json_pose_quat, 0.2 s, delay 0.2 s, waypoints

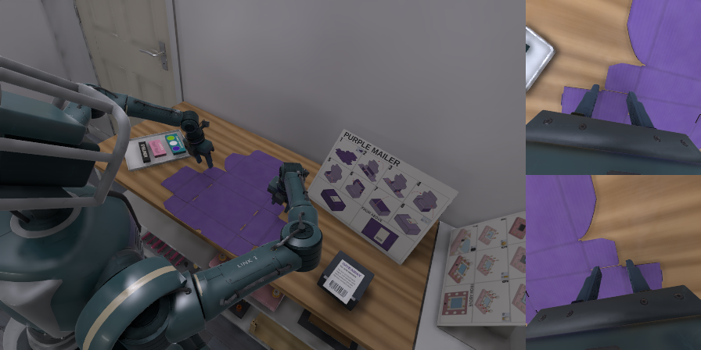R 610 -129 57, 17 14 -98, 12 -99 -12, 44. L 568 229 60, 21 -9 -97, 12 -99 11, 50. Base. Camera 3 -446 821, 61 41 -68, 64 -76 10
{"right": {"position": [0.610, -0.129, 0.057], "rotation": [0.067, -0.992, -0.054, -0.089], "gripper": 0.044}, "left": {"position": [0.568, 0.229, 0.060], "rotation": [0.051, 0.991, 0.068, 0.100], "gripper": 0.050}, "base": [0.000, 0.000, 0.000]}

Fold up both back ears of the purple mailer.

{"right": {"position": [0.621, -0.122, 0.040], "rotation": [0.060, -0.989, -0.050, -0.126], "gripper": 0.042}, "left": {"position": [0.579, 0.225, 0.043], "rotation": [0.043, 0.988, 0.068, 0.135], "gripper": 0.042}}
